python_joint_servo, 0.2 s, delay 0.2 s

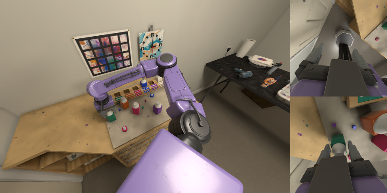R joints 108 49 69 111 -54 -94 111, 467 -178 964, 0 0 -100, -40 -92 0, 58. L joints 156 53 62 114 -1 -125 101, 360 201 1229, 0 0 -100, 0 -100 0, 94. Torso joints 766. Base. Head -52 48. Camera 99 -62 1479, 41 -52 -75, -79 -62 0
right.servo_j([1.878, 0.853, 1.199, 1.944, -0.939, -1.642, 1.940])
right.gripper.move(0.058)
left.servo_j([2.722, 0.917, 1.090, 1.997, -0.018, -2.188, 1.755])
left.gripper.move(0.094)
torso.move(0.766)
base.move(0.000, 0.000, 0.000)
head.move(-0.907, 0.846)

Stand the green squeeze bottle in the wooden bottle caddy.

right.servo_j([1.865, 0.852, 1.195, 1.944, -0.960, -1.626, 1.937])
left.servo_j([2.723, 0.916, 1.090, 1.995, -0.016, -2.189, 1.755])
